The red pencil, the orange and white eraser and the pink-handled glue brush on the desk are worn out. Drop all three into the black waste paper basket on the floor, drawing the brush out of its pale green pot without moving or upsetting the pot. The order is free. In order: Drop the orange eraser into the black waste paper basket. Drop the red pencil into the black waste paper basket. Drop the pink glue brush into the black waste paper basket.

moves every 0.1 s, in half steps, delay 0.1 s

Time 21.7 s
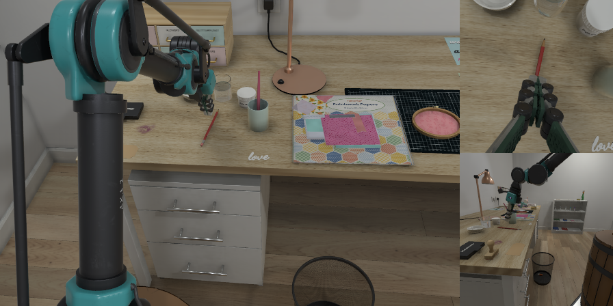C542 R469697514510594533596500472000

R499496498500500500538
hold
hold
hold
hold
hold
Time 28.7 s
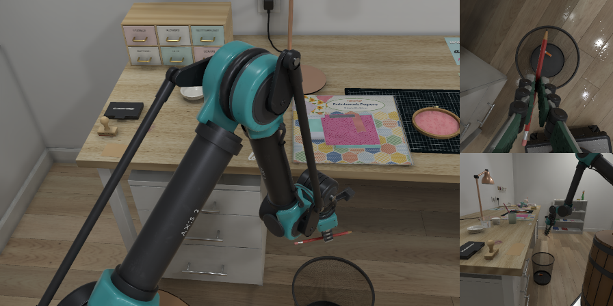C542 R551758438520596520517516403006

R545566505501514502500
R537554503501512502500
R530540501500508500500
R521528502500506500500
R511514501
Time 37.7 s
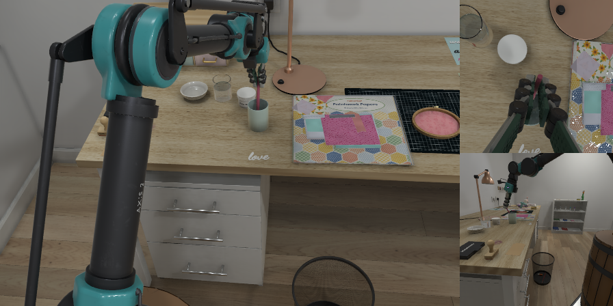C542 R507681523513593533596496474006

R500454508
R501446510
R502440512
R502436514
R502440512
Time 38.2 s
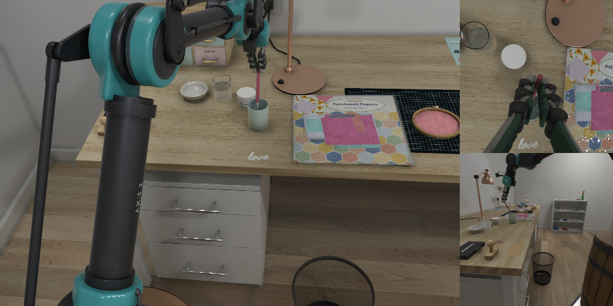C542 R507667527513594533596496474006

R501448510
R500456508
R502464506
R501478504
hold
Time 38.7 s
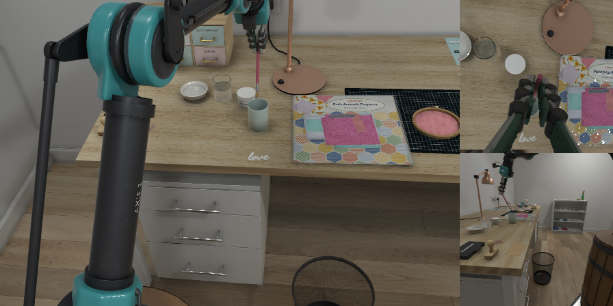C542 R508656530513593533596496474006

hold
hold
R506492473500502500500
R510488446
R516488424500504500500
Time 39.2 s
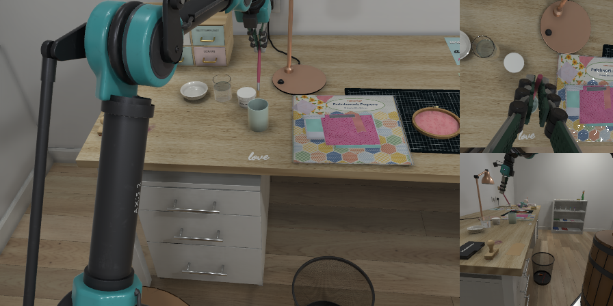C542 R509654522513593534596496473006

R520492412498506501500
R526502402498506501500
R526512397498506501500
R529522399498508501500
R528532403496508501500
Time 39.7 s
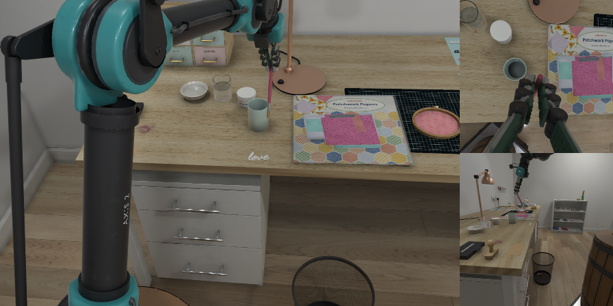C542 R516658498515593533594497467006

R527542407496508501500
R529550411498508501500
R525556414496508501500
R525562419496510501500
R525568425496510499500
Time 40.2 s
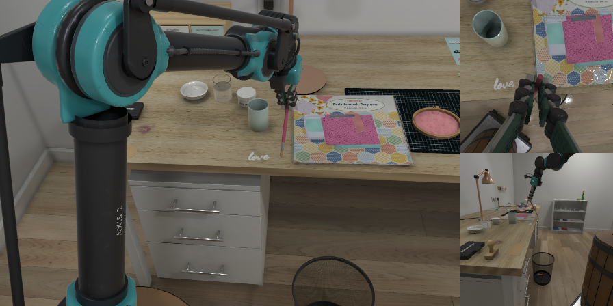C542 R524673474516594530591497460006

R525570427496508501500
R524572430496508501500
R523576432498510501500
R521578435498510501500
R523580438496508501500
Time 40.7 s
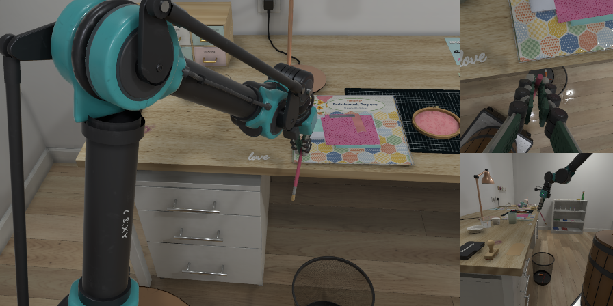C542 R531695455518594528588497452006

R524582442496508501500
R526584448496510501500
R529588457496510501500
R532592469496510501500
R535594478496510501500
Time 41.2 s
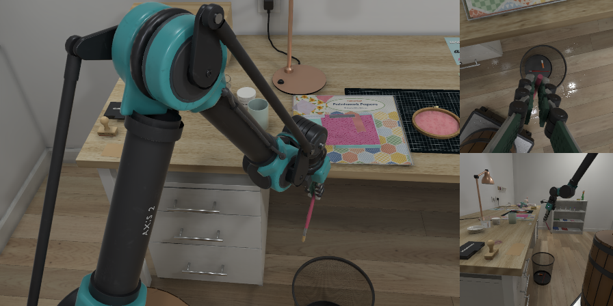C542 R539720442519595524583497445006

R536594487498508501500
R536594495498508501500
R537594499496508501500
R537594503496508501500
R537594505499508503500
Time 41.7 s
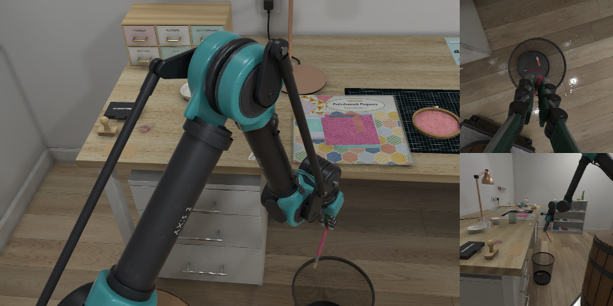C542 R549747441520596521579497438006

R538594507499508503500
R536594508498508501500
R532590509498506501500
R530584509500506500500
R528572510500506500500
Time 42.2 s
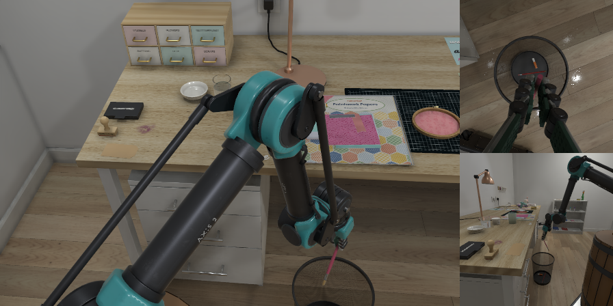C542 R560776444521596519574497433006

R523560507
R516546505500502500500
R512532505500502500500
R507514502
hold
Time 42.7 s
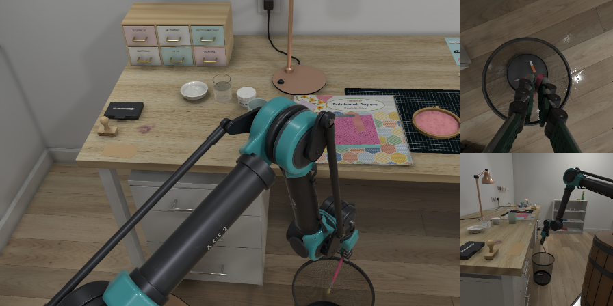C542 R564786445521596518573497431006

hold
hold
hold
R498496501
R499496503
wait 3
R498498501500500500540
hold
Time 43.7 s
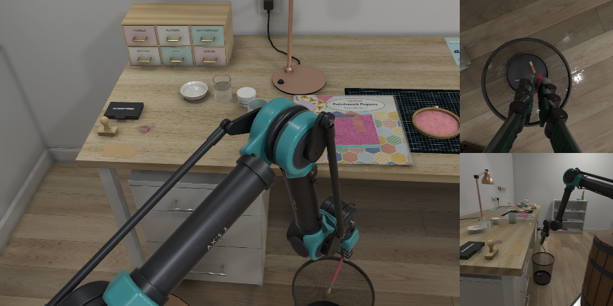C542 R563786446521596518573497431006

hold
R499496498
hold
hold
hold
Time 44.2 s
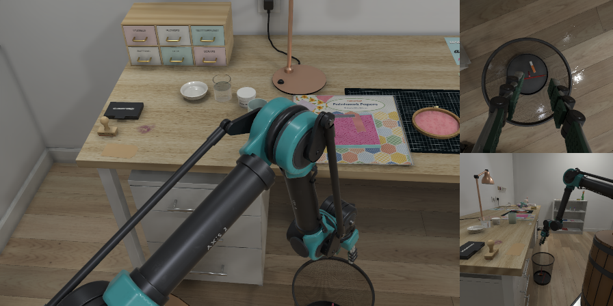C542 R563786446521596518573497431047

hold
hold
hold
hold
hold
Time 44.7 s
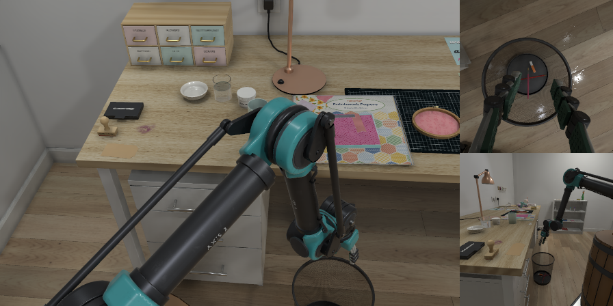C542 R563786446521596518573497431047

hold
hold
hold
R491478492500500500540
R483458486500500500540
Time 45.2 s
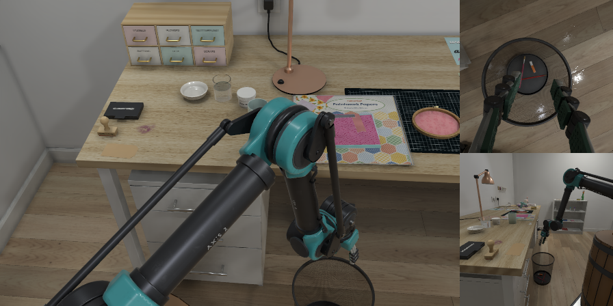C542 R563785445521596518573497431047

R477442480500500500540
R474434479500500500540
R476436478500500500540
R479446481500500500540
R483458485500500500540
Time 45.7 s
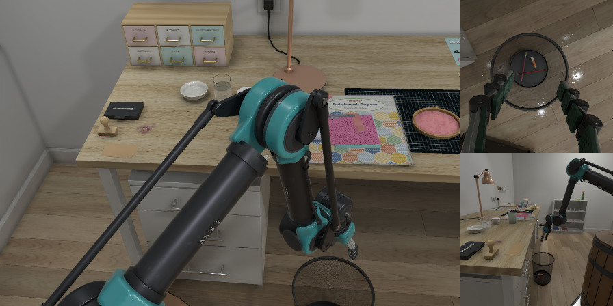C542 R557770440521596518573497431079

R486466490500500500530
R492480494
hold
hold
hold
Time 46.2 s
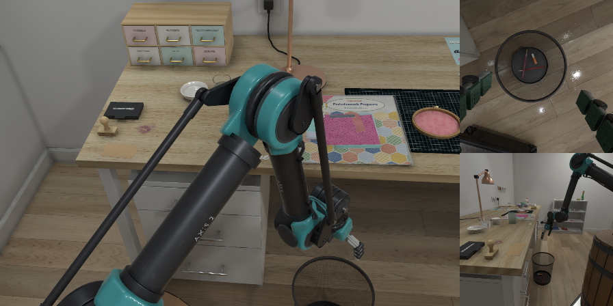C542 R555765438521596518573497431116

hold
hold
hold
hold
hold
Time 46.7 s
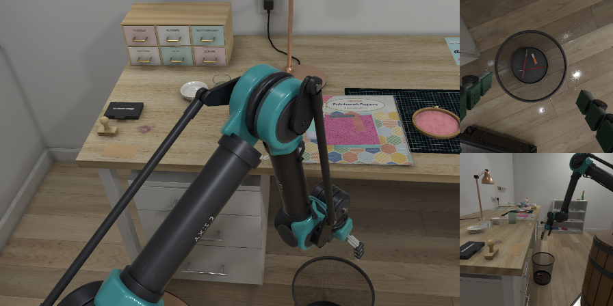C542 R555765438521596518573497431116

hold
hold
hold
hold
hold
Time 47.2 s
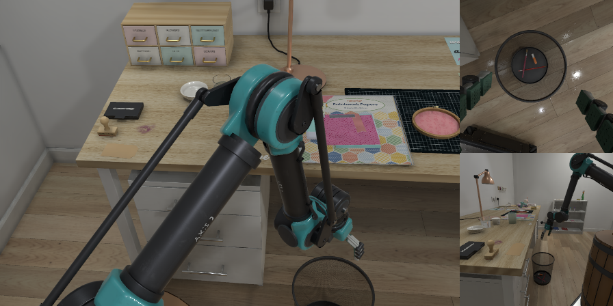C542 R555765438521596518573497431116

done
